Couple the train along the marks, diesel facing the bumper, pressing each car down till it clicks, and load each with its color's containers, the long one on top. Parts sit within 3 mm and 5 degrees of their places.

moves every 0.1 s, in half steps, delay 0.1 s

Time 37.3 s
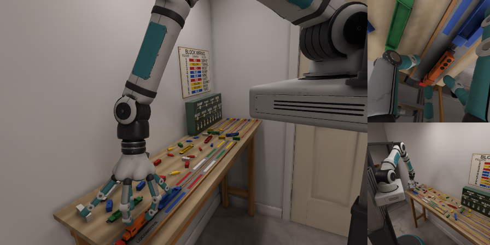C513 R464578353493597479553486416058t500463646i613464629m522530647r478530646l389464631e526432372

R502510499
R503508500497500502500
R503508500495500504500
R503510500495500504500
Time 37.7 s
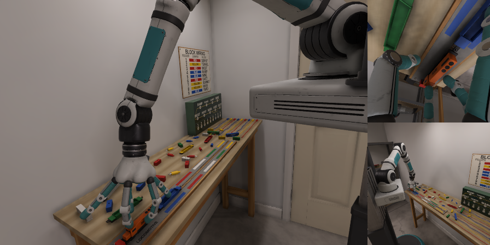C513 R464580353491597476554484417058t500463646i613464629m522530647r479530646l389464631e525433373

R503514500495500504500r499500501
R503518500495500504500r499500502
R504522499497502502500
R504528499498500504500i498499502
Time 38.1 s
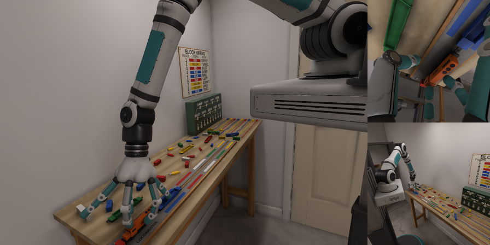C513 R464580353489595472554482418059t500463646i615464627m522530647r479531645l389464631e524434374

R506532501498500504500r497499503
R507536503i496499504
R507536500r496499504
Ri495499504r496498504
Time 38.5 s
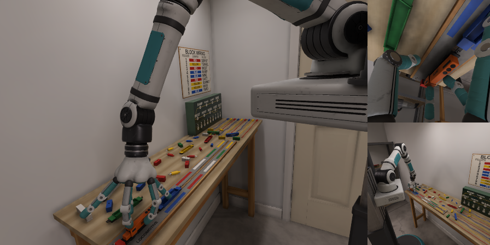C513 R464580353489595472554482418059t500463646i615464627m522530647r479532645l389464631e524434375

hold
R506536498i495499504r496497505
Ri494499504
R505528496i494499504
